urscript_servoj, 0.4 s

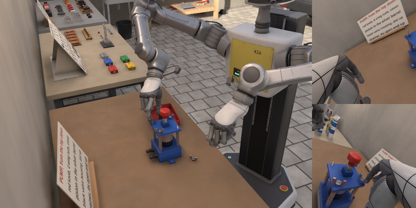R joints 110 60 -105 103 -108 28 -117, 657 -66 139, 16 23 -96, 89 39 24, 43, tips 12 11 130, 16 94 132, 7 47 80, -11 44 71. L joints 108 77 -104 124 69 -55 73, 641 244 166, 0 0 -100, -100 9 0, 20, tips 15 -25 122, 17 -75 124, 7 -47 80, -11 -43 71. Torso joints 615. Camera 1304 718 785, -55 -66 -51, -75 66 -5
servoj([1.9279, 1.0527, -1.8410, 1.7998, -1.8789, 0.4931, -2.0397]) # right
rq_move(149) # right
set_thumb([0.012, 0.011, 0.130]) # right
set_index([0.016, 0.094, 0.132]) # right
set_middle([0.007, 0.047, 0.080]) # right
set_ring([-0.011, 0.044, 0.071]) # right
servoj([1.8859, 1.3520, -1.8121, 2.1673, 1.2079, -0.9600, 1.2807]) # left
rq_move(206) # left
set_thumb([0.015, -0.025, 0.122]) # left
set_index([0.017, -0.075, 0.124]) # left
set_middle([0.007, -0.047, 0.080]) # left
set_ring([-0.011, -0.043, 0.071]) # left
set_torso([0.615])

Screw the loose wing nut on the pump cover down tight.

servoj([1.9285, 1.0617, -1.8257, 1.8488, -1.9344, 0.5215, -1.9738]) # right
rq_move(157) # right
set_index([0.016, 0.086, 0.131]) # right
servoj([1.8945, 1.1274, -1.8329, 2.2138, 1.0971, -1.1941, 1.8097]) # left
rq_move(222) # left
set_thumb([0.017, -0.029, 0.122]) # left
set_index([0.018, -0.072, 0.123]) # left
set_ring([-0.011, -0.044, 0.071]) # left
set_torso([0.617])
